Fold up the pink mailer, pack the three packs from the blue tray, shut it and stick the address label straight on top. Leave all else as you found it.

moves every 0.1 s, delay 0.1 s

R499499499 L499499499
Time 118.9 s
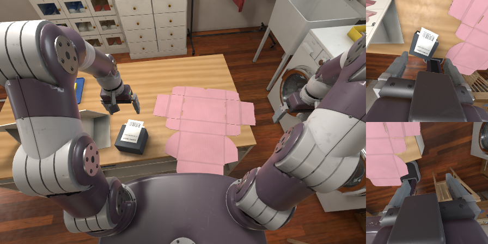C560 R598645337500600500600500504094e568540295 L441651349500600499600500504094e447543301 E498560

E492500
E473499
E444498
E413498
E384497
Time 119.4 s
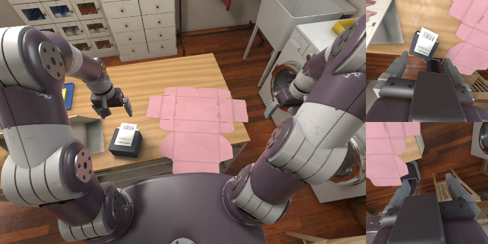C559 R582645349500600500598500518094e559540304 L425651340500600499598500518094e437543293 E490559

E361497
E347496
E343496
E348496
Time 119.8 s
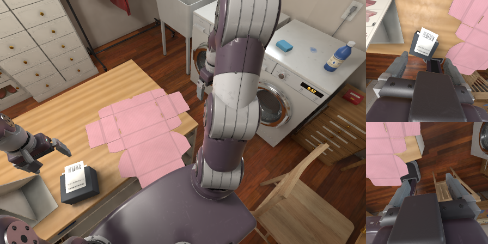C559 R503645375500600500571500570094e508540325 L378651279500600499572500570094e414544248 E456558

R501499499 E361496
E383497
E412497
E445498
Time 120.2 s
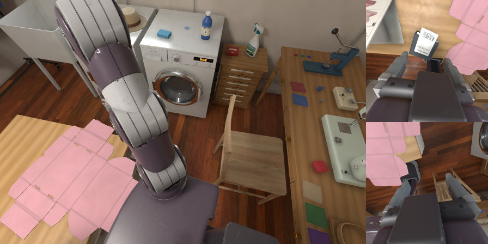C558 R423645353500600499521500598094e456540314 L372651204501600500521500598094e420544198 E422558

hold
hold
hold
hold
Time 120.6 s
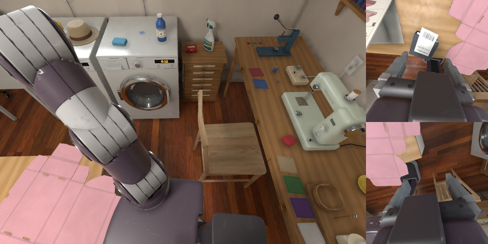C557 R407645341500600500507500600094e445540307 L378651186501600500507500600094e426544187 E414557

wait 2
E501500
E507500
E521499
E542497
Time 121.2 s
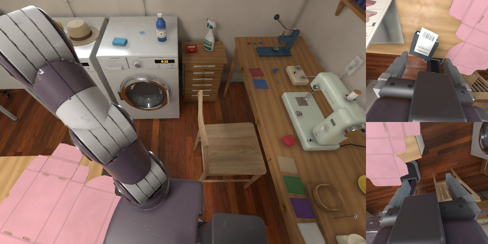C557 R409645343500600500508500600094e446540308 L377651188501600500509500600094e425544188 E415557

E564496
E587494
E609493
E628491
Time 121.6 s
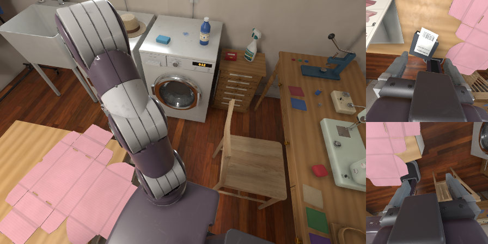C556 R452646367500600499542500591094e476541321 L369652233501600499542500591094e414544216 E435556

E644490
E658489
E670489
E678488
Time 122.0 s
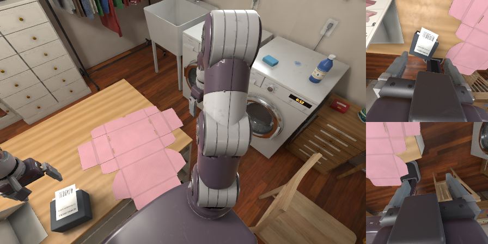C553 R546647366500600500589500545094e536542316 L397653312500600499589500545094e423545271 E473553

E682488
E683487
E680488
E675488
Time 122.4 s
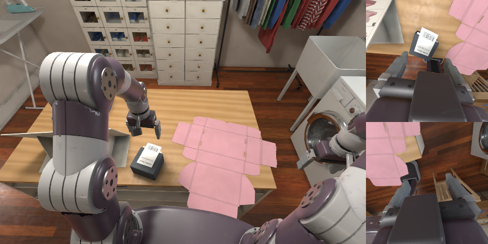C550 R628648292499600500595500468094e586543264 L486654360500600499595500468094e474546313 E519550

E666489
E653490
E638491
E620492
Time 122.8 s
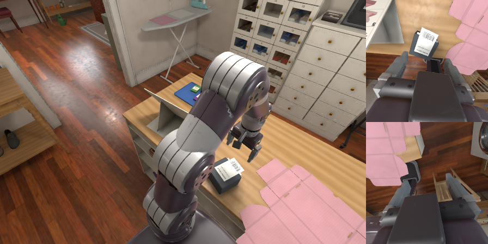C548 R638648195500600500552500415094e587544201 L572655338499600500552500415094e533547310 E559548

E599493
E577494
E553496
E530498
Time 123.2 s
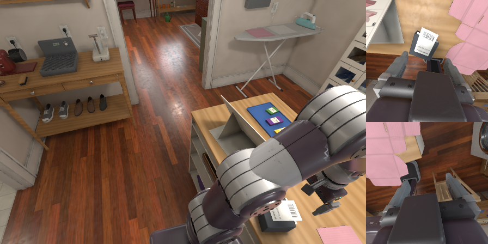C546 R617649149500600500519500402094e571544172 L605655306499600500519500402094e559548293 E579546

hold
hold
hold
hold
hold
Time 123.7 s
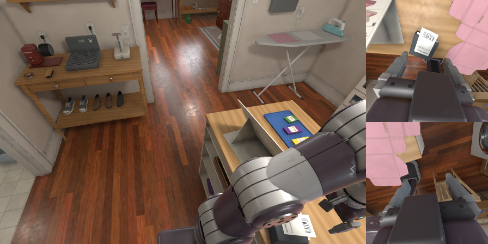C546 R611649140500600500512500401094e567544167 L610655298499600500512500401094e563548288 E583546

hold
L493486499
L487471499
L481460498
L479456498
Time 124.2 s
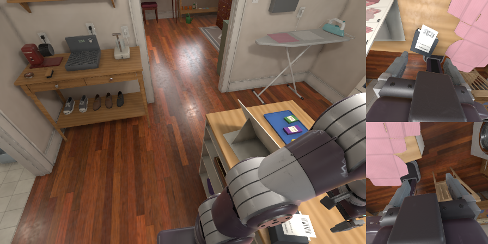C546 R611649140500600500512500401094e567544167 L606645298500600500512500401094e554542286 E583546

L481460498
L486469499
L492483500
hold
